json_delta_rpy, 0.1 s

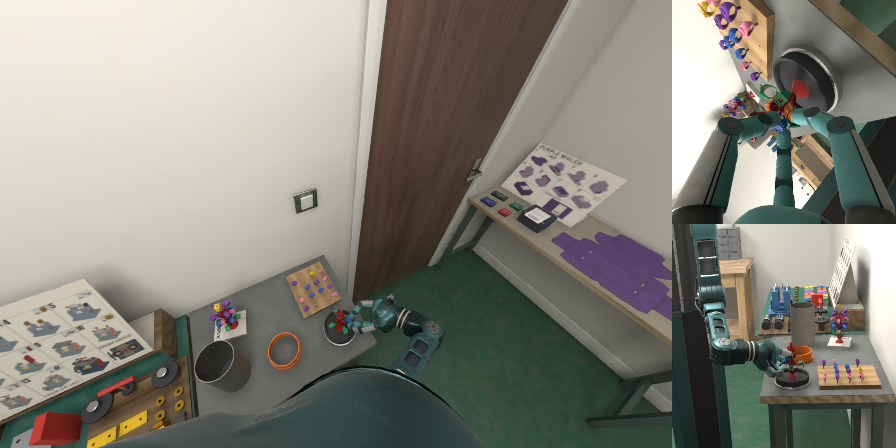R 396 69 93, -23 80 -56, -76 -51 -41, 18, tips 0 -14 152, 17 10 153, -15 9 155. Base. Head 20 47. Camera 105 27 880, 64 23 -73, 34 -94 0

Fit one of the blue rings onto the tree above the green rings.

{"arm": {"grip": 0.14, "thumb": {"thumb_x": 0.0, "thumb_y": -1.5, "thumb_z": -1.0}, "index": {"index_x": 1.0, "index_y": 0.0, "index_z": 0.0}, "middle": {"middle_x": -1.3, "middle_y": 0.2, "middle_z": 0.2}}}
